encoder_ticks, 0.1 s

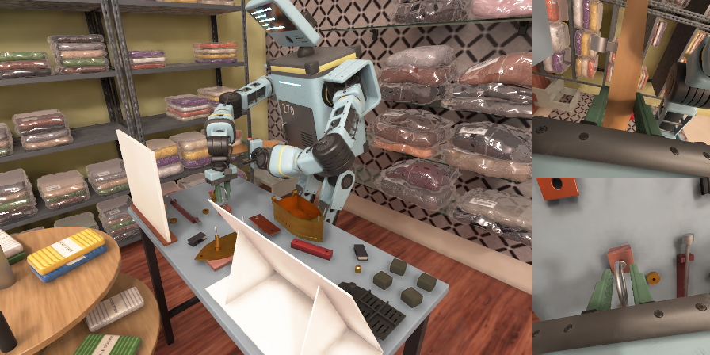R joints 92 -14 -104 48 -91 74 -38, 489 112 74, 0 0 -100, 98 20 0, 25. L joints 76 42 -102 118 -148 -18 -67, 322 -37 205, 1 -100 0, -1 0 100, 35. Torso joints 493. Base. Camera 816 1106 609, -42 -81 -40, -88 47 -3
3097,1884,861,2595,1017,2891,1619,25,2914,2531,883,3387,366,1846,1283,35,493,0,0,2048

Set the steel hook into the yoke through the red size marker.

3079,1876,853,2574,1010,2878,1610,25,2913,2531,883,3387,366,1845,1284,0,493,0,0,2048
